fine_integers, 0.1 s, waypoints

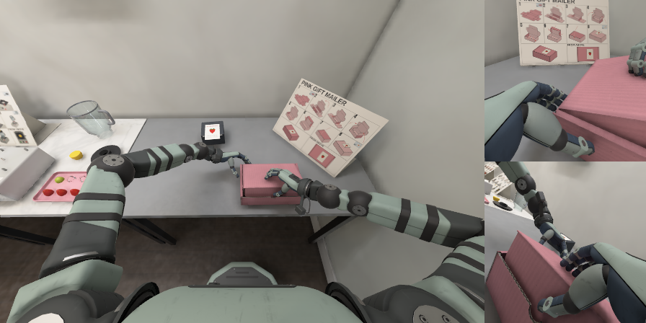R 436 -111 912, 14 55 -82, 81 42 42, 57, tips 13 1 104, 18 70 106, 4 72 106, -11 71 102. L 540 -5 867, -48 -60 -64, -77 63 0, 70, tips 13 2 105, 18 -81 105, 4 -80 106, -11 -81 102. Base. Head 0 52. Camera 130 -2 1450, 61 0 -79, 0 -100 0
43629,-11145,91153,-13734,-25202,-8646,5686,1349,147,10434,1770,6952,10555,383,7233,10555,-1062,7133,10246,53996,-499,86684,9887,-20884,4654,7015,1262,212,10465,1810,-8091,10531,357,-8034,10558,-1073,-8124,10182,0,0,0,-3,9080

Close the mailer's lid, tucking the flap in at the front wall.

41050,-10901,89562,-13838,-23696,-6760,5896,1322,9,10442,1771,7259,10556,363,7458,10596,-1017,7197,10145,53948,-384,86733,9889,-20892,4664,6977,1270,177,10468,1751,-8049,10540,361,-8054,10558,-1069,-8144,10180,21,14,1,112,9064
